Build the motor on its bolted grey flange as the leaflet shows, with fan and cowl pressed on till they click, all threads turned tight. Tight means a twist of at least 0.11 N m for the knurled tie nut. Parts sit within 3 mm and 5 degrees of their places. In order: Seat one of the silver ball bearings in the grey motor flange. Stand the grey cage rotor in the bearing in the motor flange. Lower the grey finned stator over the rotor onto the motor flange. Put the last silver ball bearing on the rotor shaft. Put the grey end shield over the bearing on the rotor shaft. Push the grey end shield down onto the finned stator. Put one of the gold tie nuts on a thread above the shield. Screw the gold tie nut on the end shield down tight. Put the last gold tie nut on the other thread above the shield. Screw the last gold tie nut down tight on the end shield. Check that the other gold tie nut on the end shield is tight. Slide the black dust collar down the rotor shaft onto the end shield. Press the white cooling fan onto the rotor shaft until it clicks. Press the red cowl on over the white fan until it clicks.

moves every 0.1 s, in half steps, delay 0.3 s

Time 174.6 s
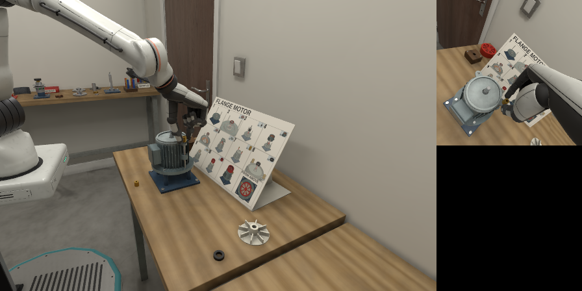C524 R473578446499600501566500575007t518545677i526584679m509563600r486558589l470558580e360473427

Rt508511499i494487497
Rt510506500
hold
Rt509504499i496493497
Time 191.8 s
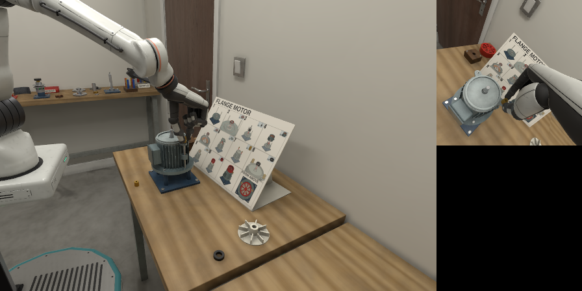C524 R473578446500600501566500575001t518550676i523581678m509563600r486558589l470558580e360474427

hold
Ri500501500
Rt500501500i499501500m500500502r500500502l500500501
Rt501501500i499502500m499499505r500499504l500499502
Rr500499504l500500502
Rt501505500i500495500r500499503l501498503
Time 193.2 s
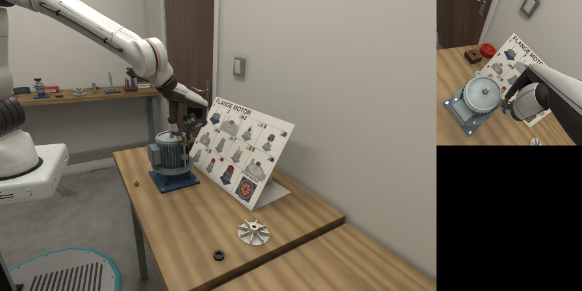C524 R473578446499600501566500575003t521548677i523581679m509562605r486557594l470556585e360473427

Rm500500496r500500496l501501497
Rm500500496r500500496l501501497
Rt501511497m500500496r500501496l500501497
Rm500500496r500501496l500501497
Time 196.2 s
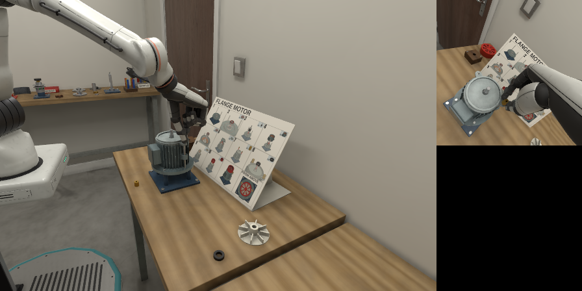C524 R473578446499600501566500575000t510555677i534575679m509563598r486558588l470558578e360473427

Rt511508497i495491496m500500501
Rt511510497i496490496
Rt509511497
Rt504499500i498501500
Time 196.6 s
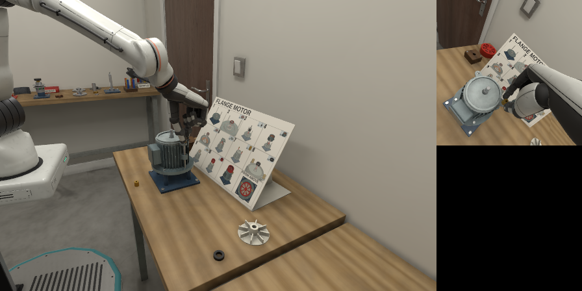C524 R473578446499600501566500575000t514551677i529579679m509563598r486558588l469558579e360474427

Rt502496500i499504500
Rt501495500i499505500
Rt497497500i503503500
Rt490501500i509500500
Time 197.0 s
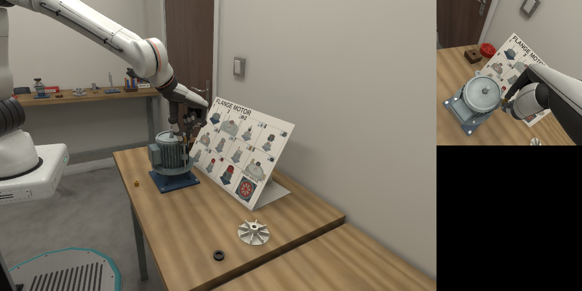C524 R473578446499600501566500575001t521549677i523580678m509563599r486558588l469558579e360474427

Rt486506500i513496500
Rt487508500i512493500
Rt495508499i506493499
Rt503509499i499490498
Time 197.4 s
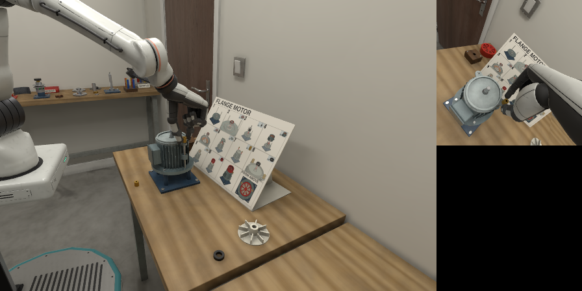C524 R473578446499600501566500575008t518545677i526584679m509563599r486558588l469558579e360474427

Rt509511499i495486497
Rt510506500i495491498
Ri495493498
Rt509505499
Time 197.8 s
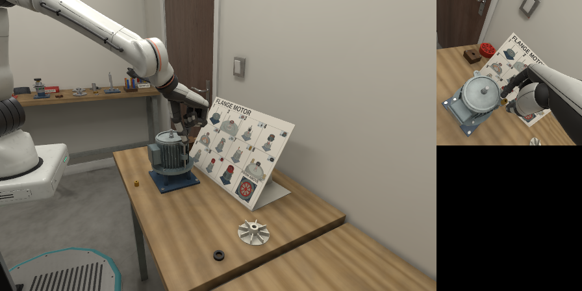C524 R474578446500600501566500575000t507553677i538579679m509563599r486558588l469558579e360474427

Rt510505498i495493496
Rt511506498i495493496
Rt512506497i495492496
Rt511507497i495492496
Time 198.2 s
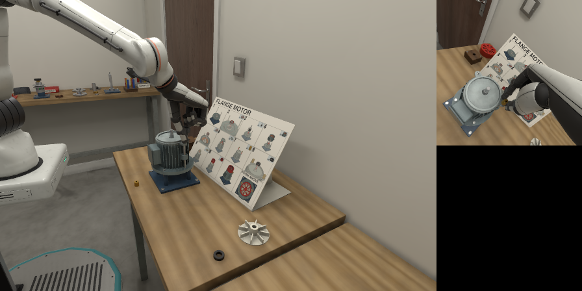C524 R473578446499600501566500575000t510555677i533576679m509563599r486558588l469558579e360473427

Rt511509497i496490496
Rt510510497
Rt506499500i498501500
Rt504497500i499503500
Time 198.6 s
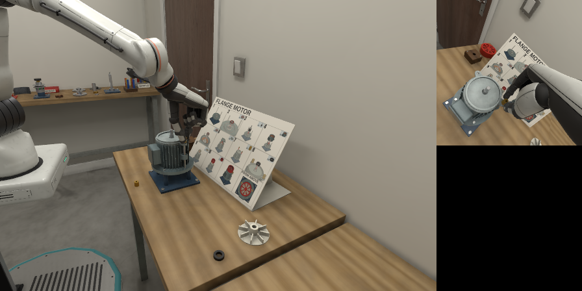C524 R473578446499600501566500575000t515552677i528579679m509563599r486558588l469558579e360474427

Rt502495500i499505500
Rt500497500i501504500
Rt493499500i506501500
Rt487504500i512497500
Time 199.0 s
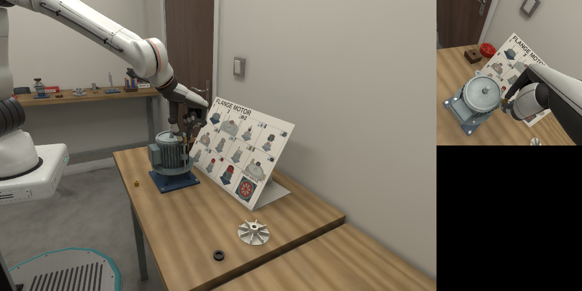C524 R473578446499600501566500575002t521549677i523581679m509563599r486558588l469558579e360474427

Rt485507500i513493500
Rt491508500i508493500
Rt500509499i501492499
Rt507510499i496488497
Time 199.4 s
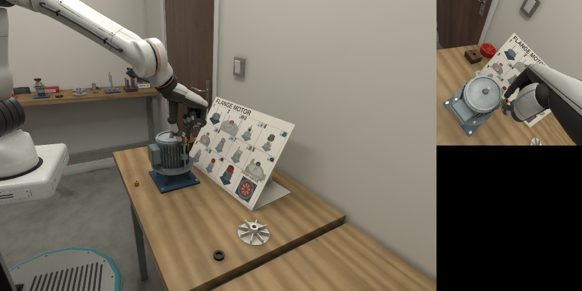C524 R473578446499600501566500575006t515546677i529584678m509563599r486558588l469558579e360474427

Rt510510499i495487497
Rt509505500i496492498
Rt509504499i496493497
Rt510504499i496493497
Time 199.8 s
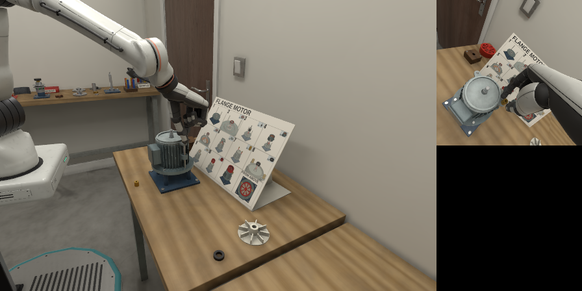C524 R473578446499600501566500575000t509556677i536576678m509563599r486558588l469558579e360473427

Rt511505498i495493496
Rt511506498i494493496
Rt512507497i494492496
Rt512508497i495491496
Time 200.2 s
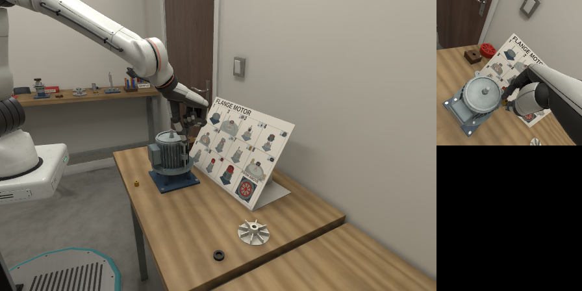C524 R473578446499600501566500575000t511555677i533576679m509563599r486558588l469558579e360474427

Rt511509497
Rt509511497i499490497
Rt505498500i499502500
Rt504495500i499505500
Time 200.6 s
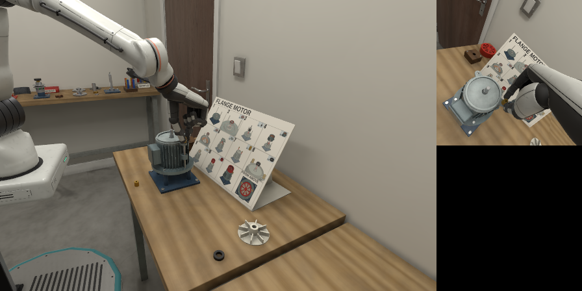C524 R473578446499600501566500575000t516551677i525580679m509563599r486558588l469558579e360474427

hold
Rt496497500i504503500
Rt489501500i510499500
Rt485506500i513495500
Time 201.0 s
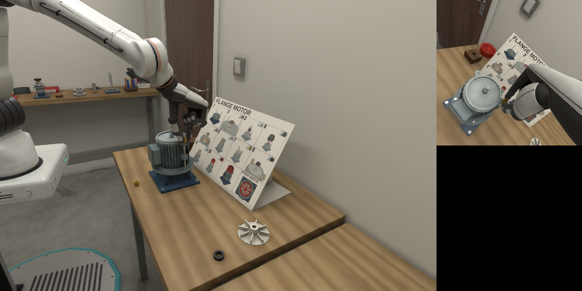C524 R473578446499600501566500575003t520548677i523582679m509563599r486558588l469558579e360474427

Rt487508500i511493500
Rt496509500i504492500
Rt504510499i498490498
Rt509511499i494489497
